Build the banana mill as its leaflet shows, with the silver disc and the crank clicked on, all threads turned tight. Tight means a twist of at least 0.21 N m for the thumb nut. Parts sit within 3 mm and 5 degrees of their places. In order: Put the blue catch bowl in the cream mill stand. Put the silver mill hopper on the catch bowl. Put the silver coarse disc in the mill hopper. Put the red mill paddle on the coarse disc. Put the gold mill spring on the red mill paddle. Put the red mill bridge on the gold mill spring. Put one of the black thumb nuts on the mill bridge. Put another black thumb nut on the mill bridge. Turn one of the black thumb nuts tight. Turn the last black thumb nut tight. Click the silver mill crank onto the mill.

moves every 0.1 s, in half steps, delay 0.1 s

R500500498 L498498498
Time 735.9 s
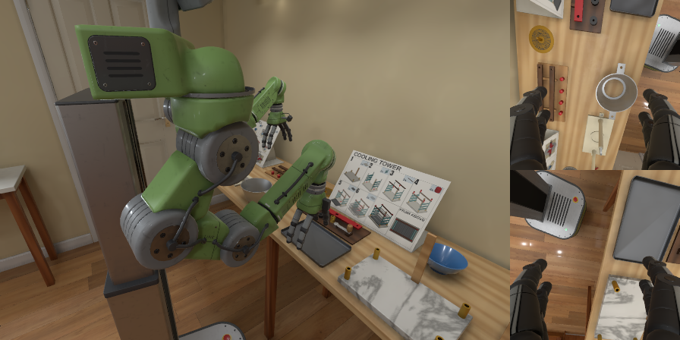C524 R542619405500600505571496571126t518426647i518574647m482574647r482426647e487586357 L529588534508600499424505435126t518574647i518426647m482426647r482574647e478556481

B503500506
L499498496 B511500521
B520501538
B527501551
R505502503 B529501555
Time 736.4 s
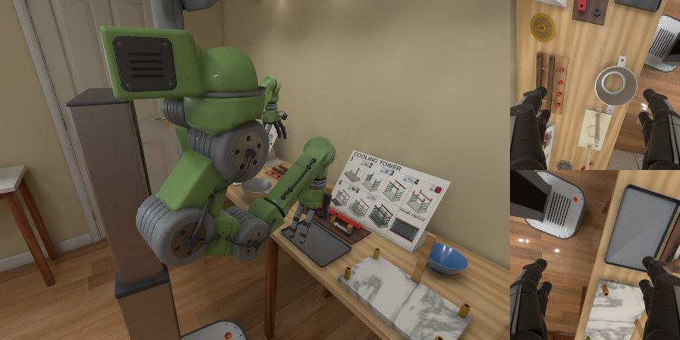C524 R546618414500600506565496576126t518426647i518574647m482574647r482426647e493586361 L521587542508600500430506429126t518574647i518426647m482426647r482574647e476556485

B526501549
B519501535
B508501516
hold
hold
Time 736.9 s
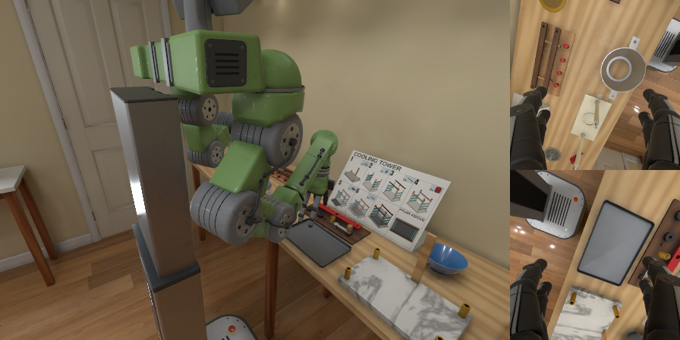C524 R552619433498600505554497584126t518426647i518574647m482574647r482426647e507586373 L512589557507600500440505420126t518574647i518426647m482426647r482574647e472556493

hold
hold
hold
hold
hold
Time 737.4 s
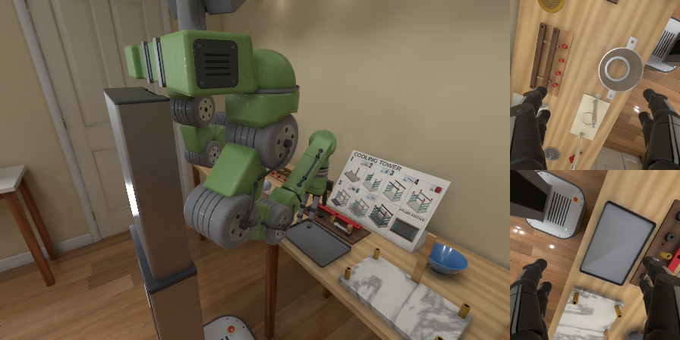C524 R551619431499600505555497584126t518426647i518574647m482574647r482426647e507586373 L511588555507600501440505420126t518574647i518426647m482426647r482574647e472556493

hold
hold
R522500497499484496500 Lt500498500i500502500m500502500r500498500
R549504502496466493500 Lt500492500i500508500m500508500r500492500
R575508505496448489500 Lt500488500i500512500m500512500r500488500
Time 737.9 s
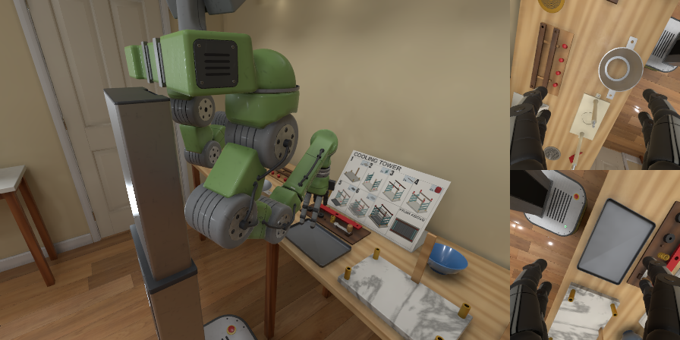C524 R554619431500600504547496588126t518426647i518574647m482574647r482426647e508586374 L511588555508600501440505420126t518573647i518427647m482427647r482573647e472556493

R591508505495434485500 Lt500489500i500511500m500511500r500489500
R595508502494428483500 Lt500492500i500511500m500511500r500489500
R591508497492426483500 Lt500494500i500511500m500511500r500489500
R587508494490426482500 Lt500495500i500511500m500511500r500489500
R584508492488426482500 Lt500495500i500511500m500511500r500489500
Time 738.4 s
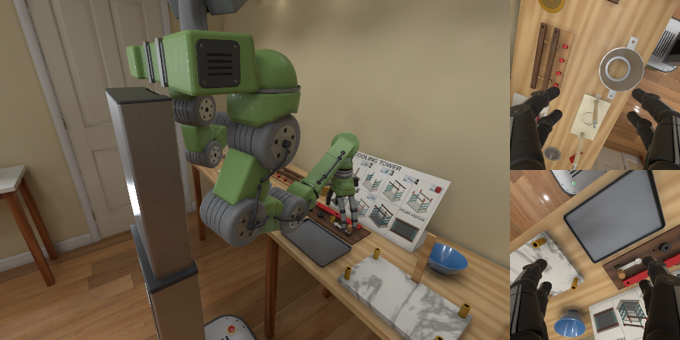C524 R579622432511599501486500599126t518426647i518574647m482574647r482426647e517585382 L511588555508600501440505421096t518558647i518445647m482445647r482555647e472556493

R581508489486426483500 Lt500493500i500511500m500511500r500489500
R577508486484426483500e522494508 Lt500492500i500511500m500511500r500489500
R570510483482428483500e517496505 Lt500491500i500512500m500512500r500488500
R566508482480428484500e515500501 Lt500491500i500512500m500512500r500488500
R561510479478428484500e512502498 Lt500491500i500512500m500512500r500488500
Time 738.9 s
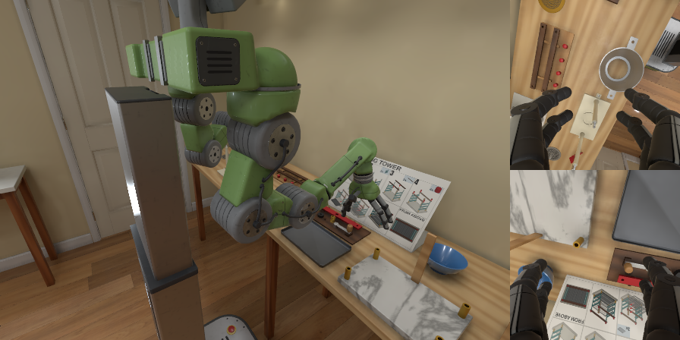C524 R600624430525597499428519566126t518426647i518574647m482574647r482426647e525584385 L511588555507600501440505420069t518546647i518462647m482462647r482538647e472556493

R558508475478428482500e509500496 Lt500492500i500512500m500512500r500488500e502502502
R556508474476428483500 Lt500490500i500512500m500512500r500488500
R556510474474430483500 Lt500488500i500511500m500511500r500489500
R558510473470430486500 Lt500488500i500506500m500506500r500494500
R558510475468432486500 Lt500487500i500504500m500504500r500496500
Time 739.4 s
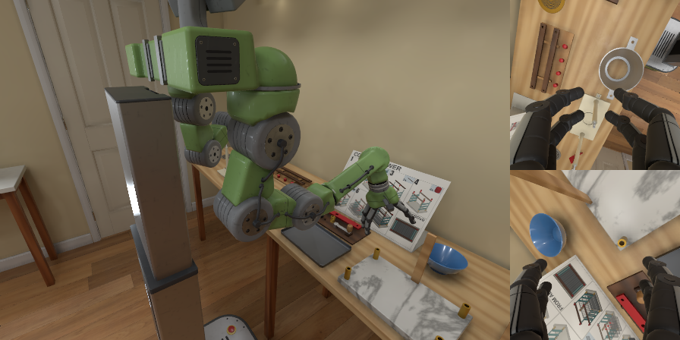C524 R617627424539592499408539502126t518426647i518574647m482574647r482426647e528584384 L511588555508600501440505421036t518531647i518478647m482478647r482522647e472556493

R556510476466432485500 L500498498t500496499i500507498m500507498r500493498
R556510476466432485500 Lt500487495i500521492m500521492r500479492
R556510474464434485500 Lt500496500i500499500m500499500r500501500
R556508474462436484500 Lt500492499i500507498m500507498r500493498
R556510474460438484500 Lt500502503i500489504m500489504r500511504
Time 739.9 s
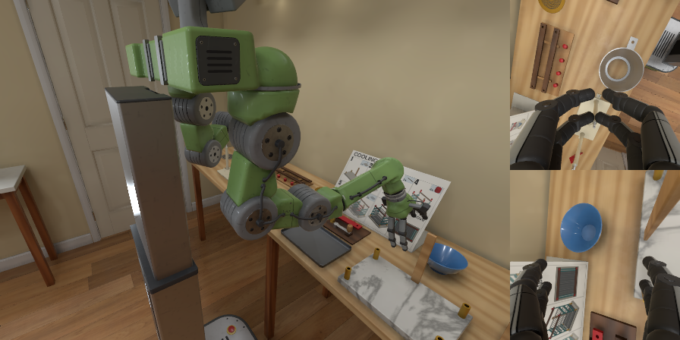C524 R633629418551586498433538436126t518426647i518574647m482574647r482426647e533584384 L511588555508600501440505421012t518517645i518489644m482489644r482511644e472556493

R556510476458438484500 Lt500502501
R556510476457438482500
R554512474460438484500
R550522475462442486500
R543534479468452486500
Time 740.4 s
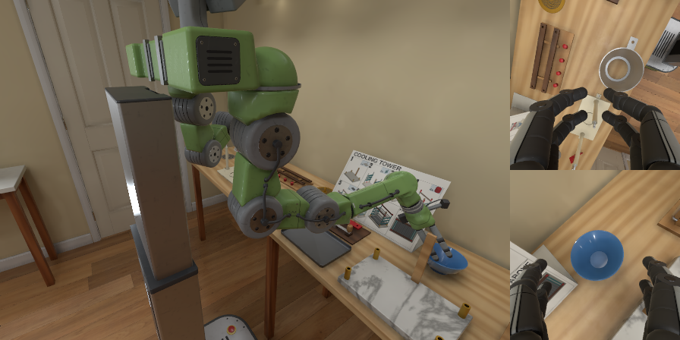C524 R650632412563577500486511402126t518426647i518574647m482574647r482426647e537585383 L511588555508600501440505421021t518519647i518482647m482482647r482518647e472556493

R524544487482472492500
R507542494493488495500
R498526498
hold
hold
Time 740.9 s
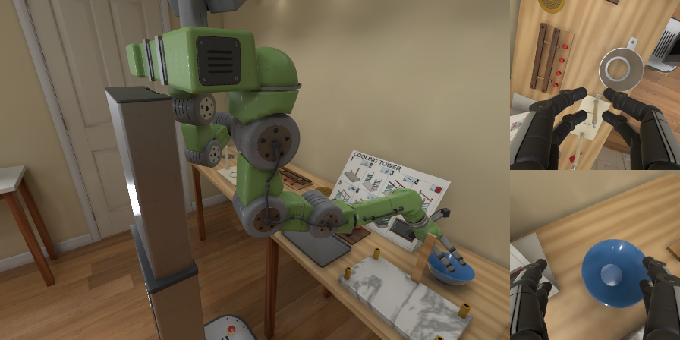C524 R654641410567574503505499400126t518426647i518574647m482574647r482426647e540588382 L511588555507600501440505421021t518519647i518481647m482481647r482519647e472556493

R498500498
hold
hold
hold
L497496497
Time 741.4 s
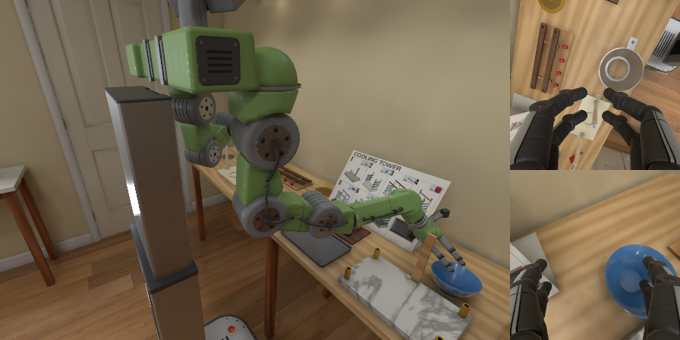C524 R654641410567574503505500400126t518426647i518574647m482574647r482426647e540588381 L511588555507600501440505421021t518519647i518481647m482481647r482519647e472556493

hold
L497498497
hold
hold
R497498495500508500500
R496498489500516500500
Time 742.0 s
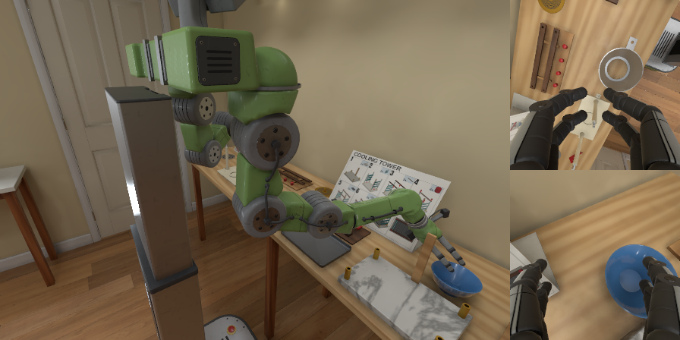C524 R654641410567574503505500400126t518426647i518574647m482574647r482426647e540588381 L511588555508600501440505421021t518519647i518481647m482481647r482519647e472556493

R495498487500520500500
R493498485500520500500
R493498485500522500500
R495498485500522500500
R495498485500522500500
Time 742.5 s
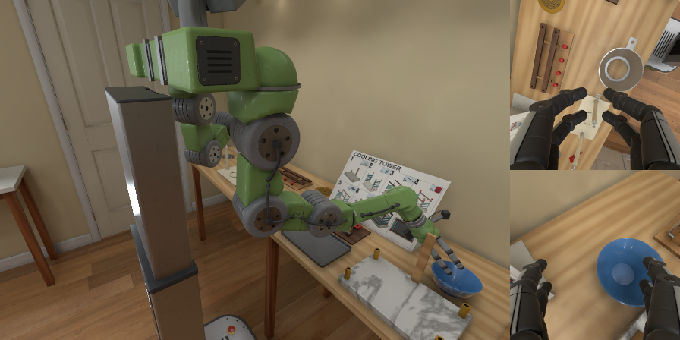C524 R653641406566574491487500401126t518426647i518574647m482574647r482426647e540588383 L511588555508600501440505421021t518519647i518481647m482481647r482519647e472556493

R493500485500522500500
R493500485500522500500
R493498485500522500500
R495498485500522500500
R495498485500522500500
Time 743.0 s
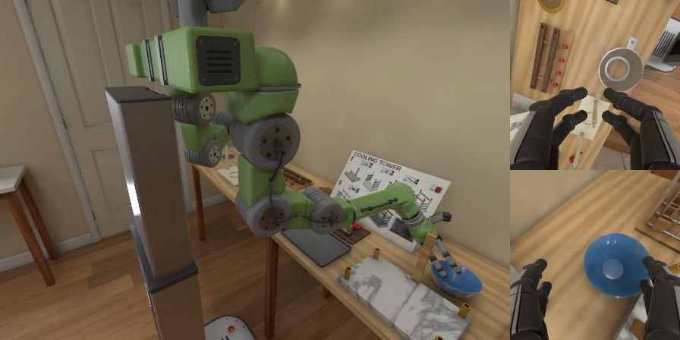C524 R652641402563574478467500406126t518426647i518574647m482574647r482426647e541588385 L511588555508600501440505421021t518519647i518481647m482481647r482519647e472556493

R495498485500522500500
R493500485500522500500
R493498485500522500500
R492500483500520500500
R491500486500518500500
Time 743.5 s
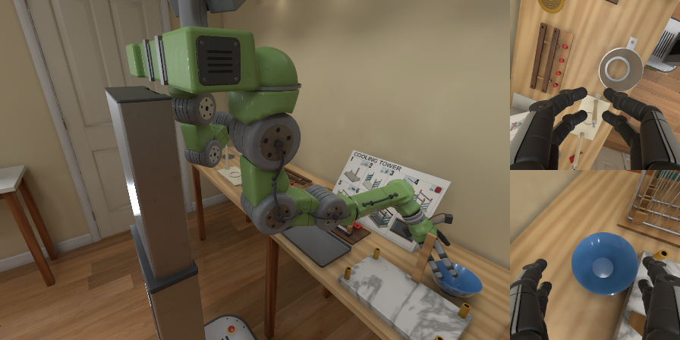C524 R651641398558574466449500414126t518426647i518574647m482571648r482426647e544586387 L511588555507600501440505420021t518519647i518481647m482481647r482519647e472556493

R489500486500516500500m500505498
R488502490500510500500m500507497
R489502494m500509496
Rm500510495
Rm500512495
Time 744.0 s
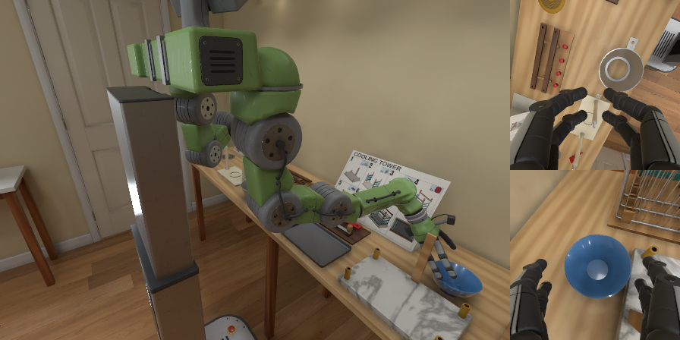C524 R651641396553574459440500420126t518426647i518574647m482568649r482426647e547585389 L512588555507600501440505420021t518519647i518481647m482481647r482519647e472556492

R489502496502500502500m500513494
R492500493505498505500m500514493
R498500492508494510500m500513493
R506496489510488520500m500514493
R514494487514482526500m500514493
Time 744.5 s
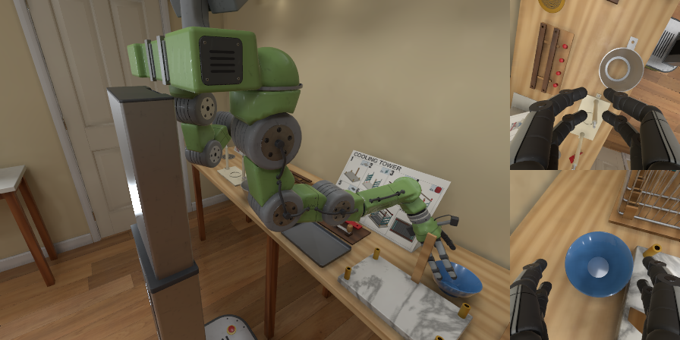C524 R651642396549579463441499419126t518426647i518574647m482573647r482426647e548584388 L511588556507600501440505420021t518519647i518481647m482481647r482519647e472556492

R518494488518482527500
R522496489518482529500m500496502
R525498493518482529500m500492504
R523498495518482527500m500491505e560466485
R515496493515476523500
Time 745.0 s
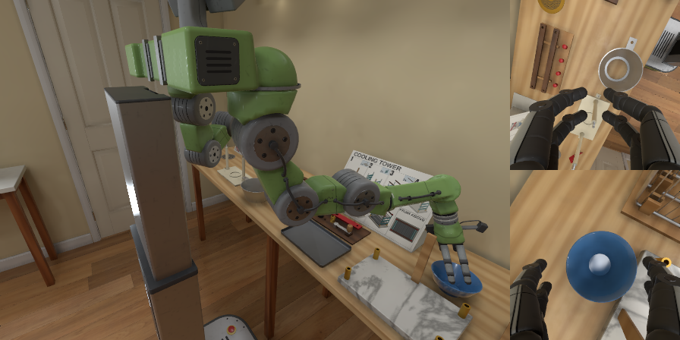C524 R656641394531594483456498410126t518426647i518574647m482578644r482426647e561574385 L511588555508600501440505421021t518519647i518481647m482481647r482519647e472556493

R506494489511466522500
R497494484505454515500
R490498482504444507500
R486500483501442506500
R488498482501442504500
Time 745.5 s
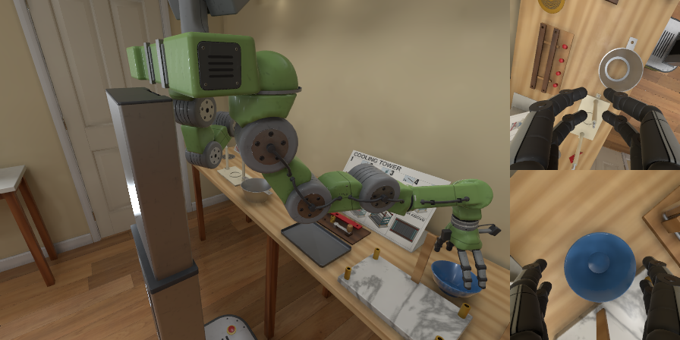C524 R657641391520598499495500400126t518426647i518574647m482574647r482426647e569568380 L511587555507600501440505421021t518519647i518481647m482481647r482519647e472556492

R489500486501452504500
R492500490500466502500
R495498495500480502500
hold
hold
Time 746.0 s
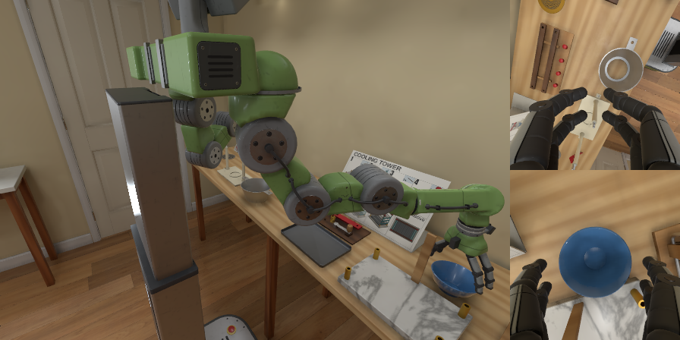C524 R655641389516599505528501404126t518426647i518574647m482574647r482426647e569567376 L511588555507600501440505421021t518519647i518481647m482481647r482519647e472556493

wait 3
R496496499
Re492544500
hold
Re494544501
Re494544501
hold
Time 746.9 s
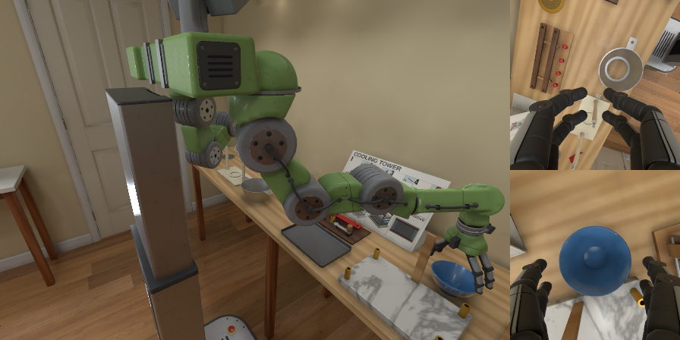C524 R655641389516599505527501404126t518426647i518574647m482574647r482426647e569566376 L511588555507600501440505421021t518519647i518481647m482481647r482519647e472556493

hold
R502516500500500498500e505514503 Le503498503
R507534503
R507540503
R507534503500500498500
R502528500
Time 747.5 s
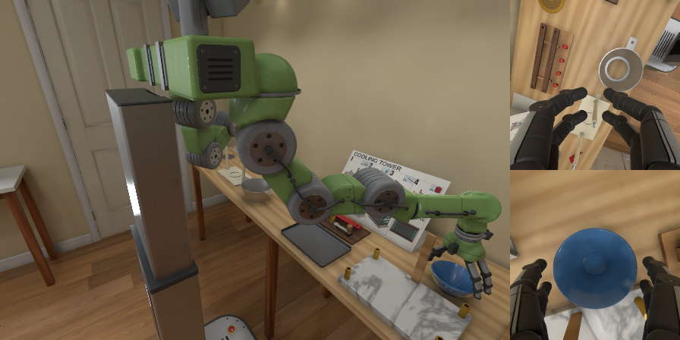C524 R656648389516599505527500404126t518426647i518574647m482574647r482426647e571569377 L511587555508600501440505421021t518519647i518481647m482481647r482519647e472556492

R498520500
R496520499
R498518498
hold
R498502500
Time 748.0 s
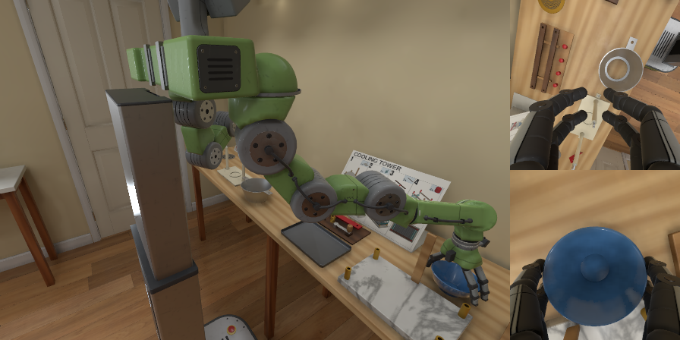C524 R657654389517598504528500404126t518426647i518574647m482574647r482426647e572571377 L511588555508600501440505421021t518519647i518481647m482481647r482519647e472556492

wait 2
Rt500503500i500497500m500497500r500503500
Rt500508500i500492500m500491500r500508500
Rt500512500i500488500m500488500r500512500
Rt500511500i500501500m500492500r500511500
Rt500500501i500496502m500497501r500503501
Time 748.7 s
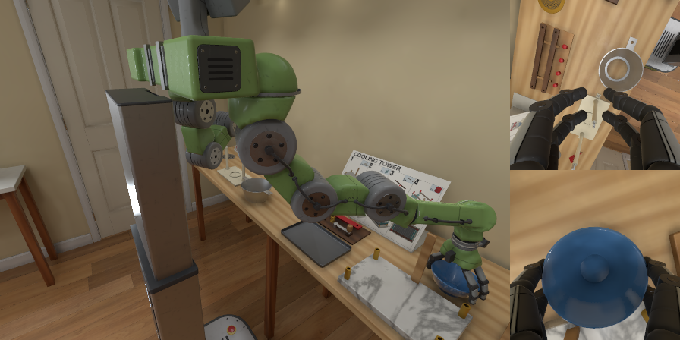C524 R657654390517598505528500404119t518433647i518568646m482567647r482433647e572572377 L511588555507600501440505421021t518519647i518481647m482481647r482519647e472556492

Rt500505503i500484504m500488504r500510503
Rt500512504i500468505m500476505r500519504
Rt500517504i500471504m500475504r500522504
Rt500518504i500476504m500478504
Rt500517504m500480504
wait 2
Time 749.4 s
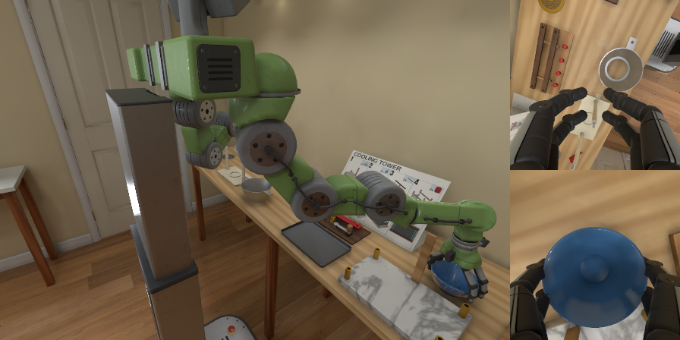C524 R657654390517598505528500404116t519432647i518564648m482563648r482438648e572571377 L511588555507600501440505421021t518519647i518481647m482481647r482519647e472556492

R496476501e498502500
R495454507e493504504
R493442532500496500500e489508515
R482446561500494502500e490504529
R473458583500494500500
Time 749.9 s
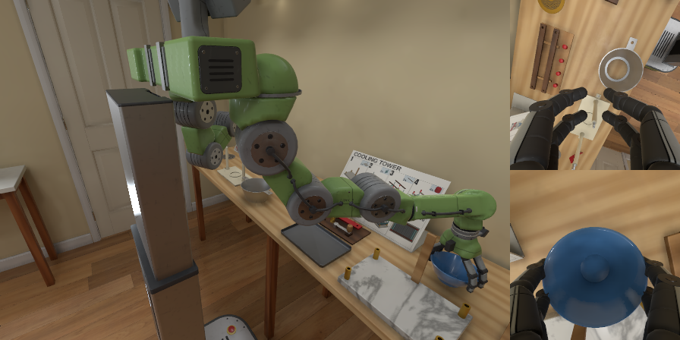C524 R656646394517598505529500404116t519432647i518565648m482564648r482438648e570573378 L511588555507600501440505421021t518519647i518481647m482481647r482519647e472556492

R467472595500492500500
R452482594500492502500
R440480584500492500500
R425482569500492500500
R414482559500492500500
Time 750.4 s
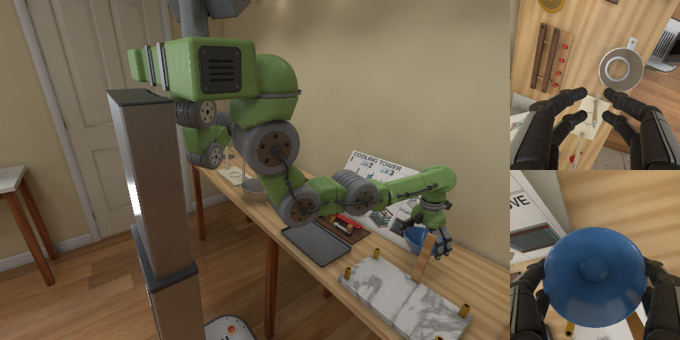C524 R644639418516598506536499407116t519432647i518565648m482564648r482438648e562575388 L511588555507600501440505421021t518519647i518481647m482481647r482519647e472556492

R410482556500492500500
R409484554500492502500
R409484554500492502500
R411484554500492502500
R411484554500492502500
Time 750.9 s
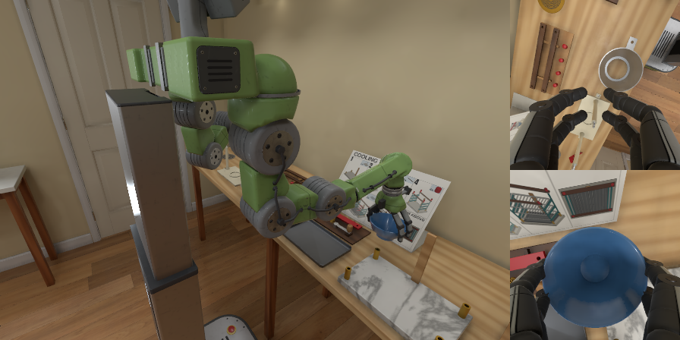C524 R619635434516598507543499410116t519432647i518565648m482564648r482438648e544581391 L511588555507600501440505420021t518519647i518481647m482481647r482519647e472556493

R409484554500492502500
R409484554500492502500
R409484554500492502500
R413484551500492500500
R420486548500492500500
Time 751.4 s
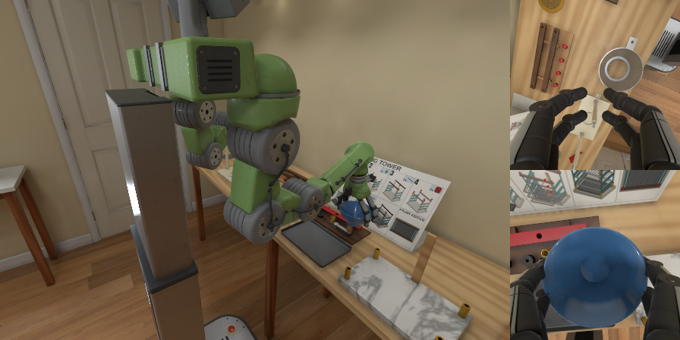C524 R595631449516598508549499413116t519432647i518565648m482564648r482438648e530583392 L511588555507600501440505421021t518519647i518481647m482481647r482519647e472556493

R438488536
R456490524500496502500
R478496511
hold
hold
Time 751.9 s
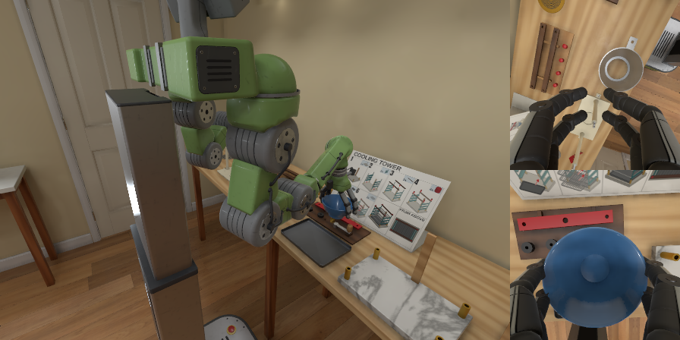C524 R583629457515598508553499415116t519432647i518565648m482564648r482438648e524584393 L511588555508600501440505421021t518519647i518481647m482481647r482519647e472556493

hold
hold
hold
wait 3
B500501500
B499506500
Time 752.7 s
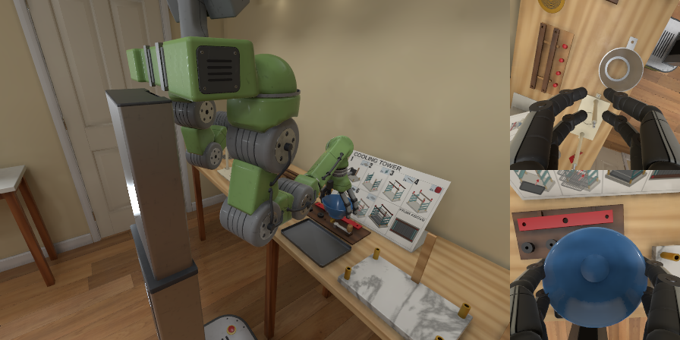C524 R583629456515598509553499415116t519432647i518565648m482564648r482438648e525584393 L511588555508600501440505421021t518519647i518481647m482481647r482519647e472556493

B497512500
B495518500
B493524500
R494496501 B492530500
B491536500
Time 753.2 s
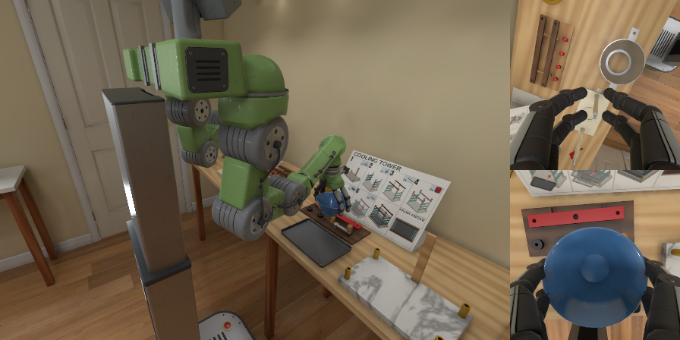C524 R577629462515599509553500415116t519432647i518565648m482564648r482438648e519584398 L505587561507600501440505421021t518519647i518481647m482481647r482519647e466556498

B489541500
B488545500
B487548500
B486553500
B485556500
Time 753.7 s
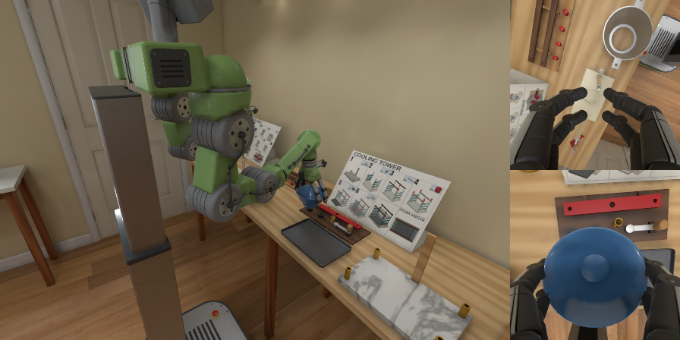C524 R558629479515599509553499415116t519432647i518565648m482564648r482438648e502584414 L486588578507600501440505421021t518519647i518481647m482481647r482519647e449556513

B485559500
B484561500
Rt499518503i501477503m501479503r501519503 B483563500
B483563500
B483563500
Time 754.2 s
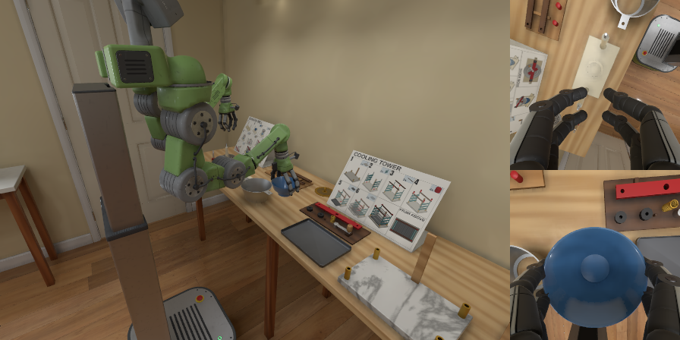C524 R533629502515599509553499415116t519432647i518565647m482563648r482438648e477584437 L461588601507600501440505421021t518519647i518481647m482481647r482519647e424556536

Ri501477504m501479504r501520504 B483563500
B483563500
B484561500
B485558500
B485555500
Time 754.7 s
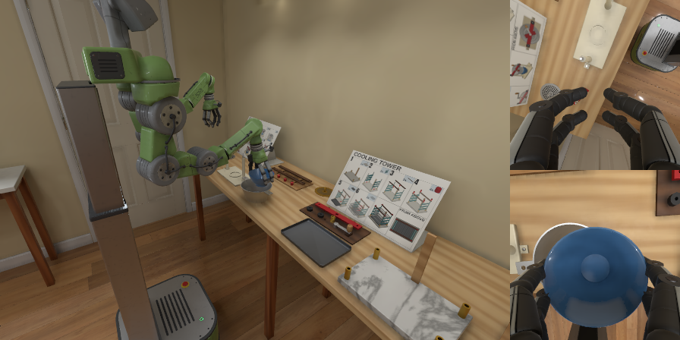C524 R506629526515598508553499415116t518433647i518565647m482564648r482438648e450584460 L434588625508600501440505421021t518519647i518481647m482481647r482519647e398556560

B486553500
B487549500
B488544500
B489539500
B491535500
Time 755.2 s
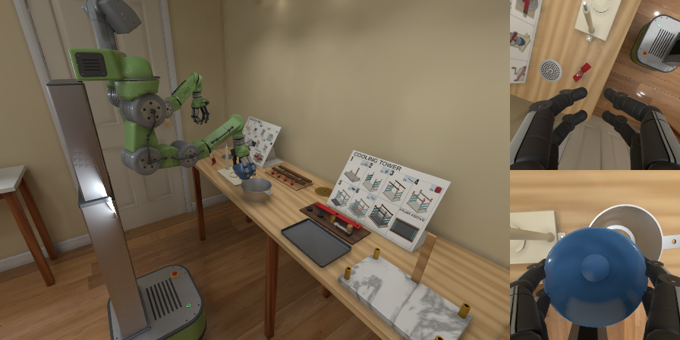C524 R486629544515598508553499415116t518433647i518565647m482564648r482438648e429584480 L414588643508600501440505421021t518519647i518481647m482481647r482519647e377556579

B493529500
B494523500
B495517500
B497511500
B499505500
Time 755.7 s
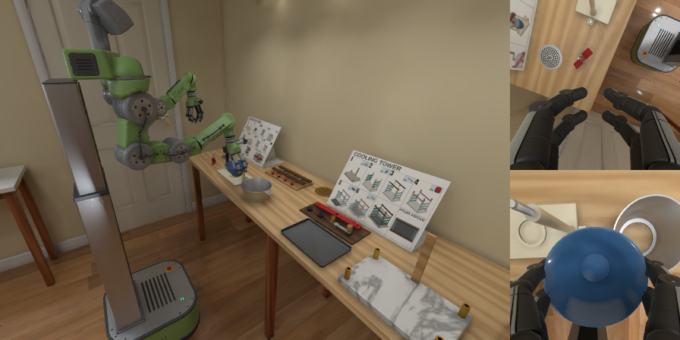C524 R476629554515598508553499415116t518433647i518565647m482564648r482438648e418584490 L404588653508600501440505421021t518519647i518481647m482481647r482519647e366556589

hold
hold
hold
hold
hold
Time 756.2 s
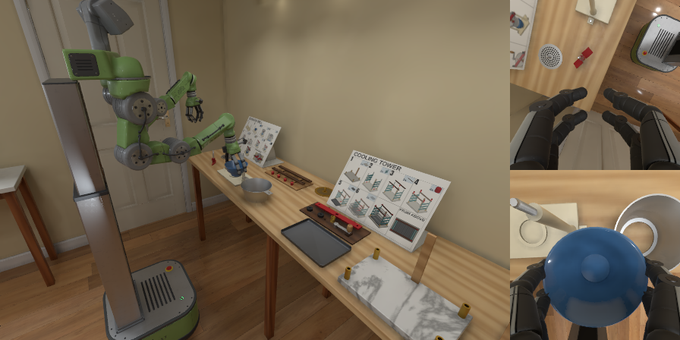C524 R476629554515599509553499415116t518433647i518565647m482564648r482438648e417584491 L404588652507600501439505421021t518519647i518481647m482481647r482519647e365556590

R482502512500498500500e497492505
R465510528500496500500i501476504m501478504r501519503
R448516544500496500500
R436520554502494500500
R429522560502492500500
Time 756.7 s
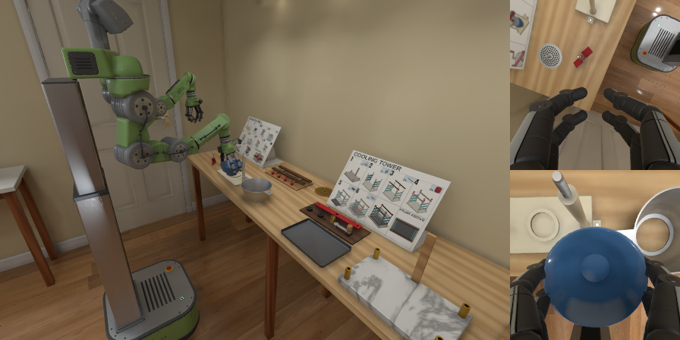C524 R467632561515599509555499416116t518433647i518565647m482564648r482438648e415583493 L403588653507600501440505421021t518519647i518481647m482481647r482519647e364556590

R427522562502492500500
R434522567502492500500
R449524570502492500500
R482524571
R514520567502496500500
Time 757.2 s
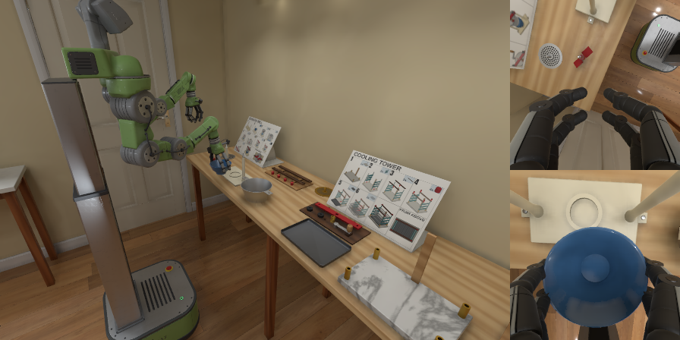C524 R451639580515598510561499421116t518433647i518565647m482564648r482438648e411585502 L403588653508600501440505421021t518519647i518481647m482481647r482519647e365556590

R539514557
R555510546
R561508536
R562506532502500500500
R553504528
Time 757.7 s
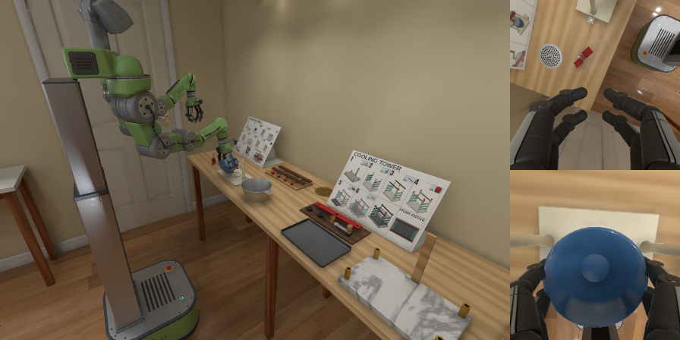C524 R463644595514598510562499421116t518433647i518565647m482564648r482438648e419581517 L404588653508600501440505421021t518519647i518481647m482481647r482519647e364556590

R543504521
R527506511
R510506500
R501504496
hold
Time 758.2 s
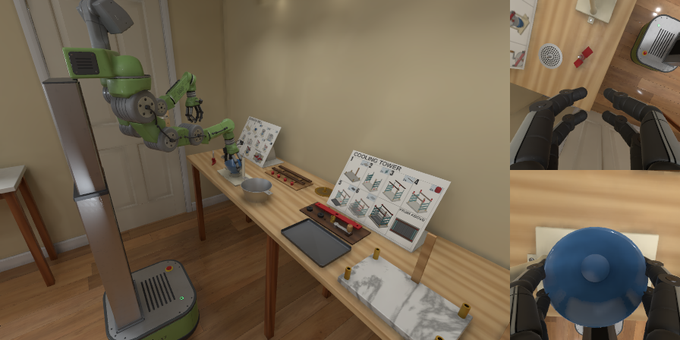C524 R470646599514598510562499421116t518433647i518565647m482564648r482438648e425576524 L404588653508600501440505421021t518519647i518481647m482481647r482519647e364556590

R499496496
hold
hold
R501502496
R501506496
R499506496
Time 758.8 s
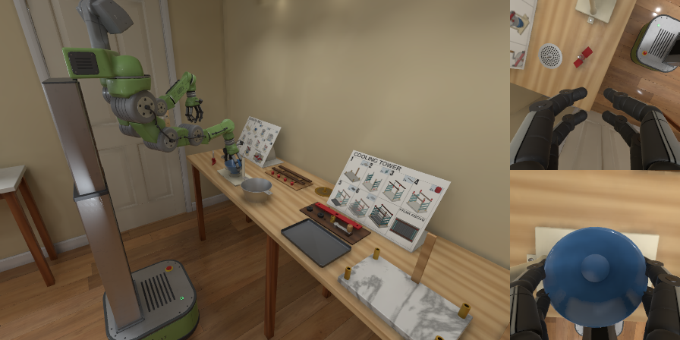C524 R470647599515598510562499421116t518433647i518565647m482564648r482438648e425576524 L404588653508600501440505421021t518519647i518481647m482481647r482519647e364556590

R499506496
R499506496
R499506496 L499498496
R500506498
R500508498
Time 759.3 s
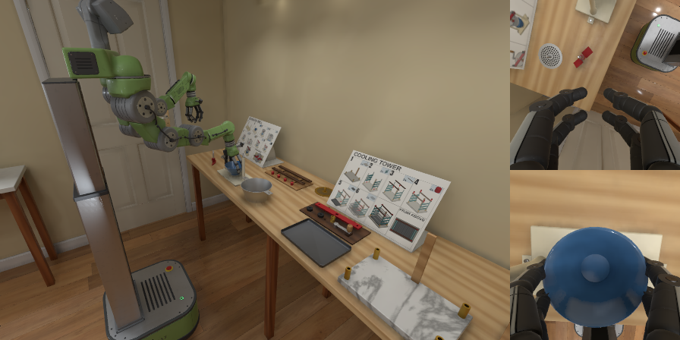C524 R470649599515598510562499421116t518433647i518565647m482564648r482438648e426577524 L404588653508600501440505421021t518519647i518481647m482481647r482519647e364556590

R499508496
R499506494
R499502496
hold
hold
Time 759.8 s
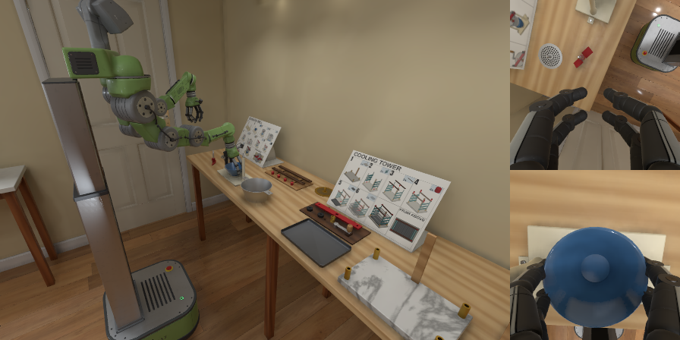C524 R471651599515598511562499421116t518433647i518565647m482564648r482438648e426578524 L404588653508600501440505421021t518519647i518481647m482481647r482519647e364556590

Rt500513503i500482503m500483503r500514502
R499500496t500504501i500494502m500494502r500505501
R499498496500498500500t500499500i500500501m500500501r500500501
Rt500499500i500501501m500501501r500499501
R497496497t500499501i500501501m500501501r500499501
R497494497t500499501i500500501m500500501r500500501
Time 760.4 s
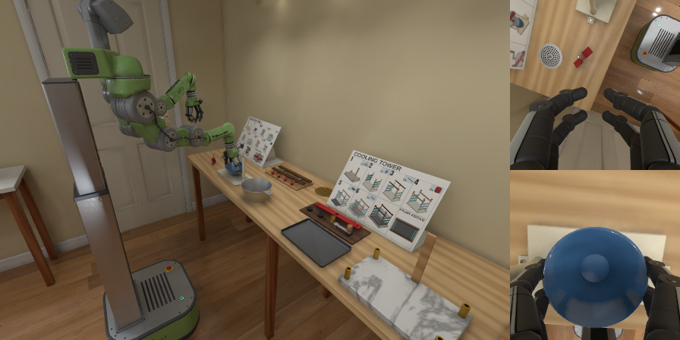C524 R470651599514598511562499422123t519430647i518569647m482568647r482434648e426578524 L404588653508600501440505421021t518519647i518481647m482481647r482519647e364556590

R500494498t500495501i500502501m500502501r500497501
R500490498t500496500i500503500m500504500r500494500
R492472493t500497499i500504499m500504499r500494499
R482454483m500503499r500495499
R458448466t500500499i500501499m500501499r500499499
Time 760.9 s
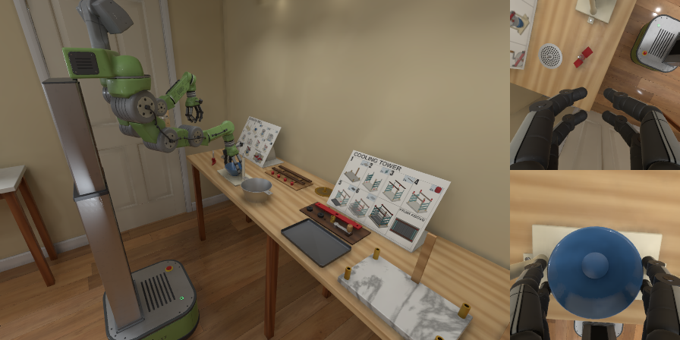C524 R469647599515598511562499422126t519425647i518573647m482573647r482427647e425577523 L404588653507600501440505421021t518519647i518481647m482481647r482519647e364556590

R434450449t500501500
R420456441
R422462441
R437472452
R456482466
